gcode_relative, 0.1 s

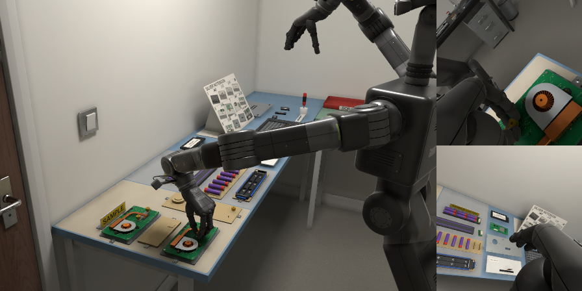R 371 7 551, 0 0 -100, 100 0 0, 96, tips 15 -12 123, 21 106 124, 4 106 125, -13 107 122, -28 104 102. L 375 464 35, 0 -1 -100, 99 12 0, 5, tips 15 -36 124, 24 -57 125, 7 -57 125, -10 -43 56, -22 -42 51. Base. Camera -377 1147 725, 65 -66 -37, -70 -71 3

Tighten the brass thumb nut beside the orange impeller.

T2 G91 G1 X0.0 Y0.0 Z0.0 A0.1 B-0.1 C-0.6 S0.0
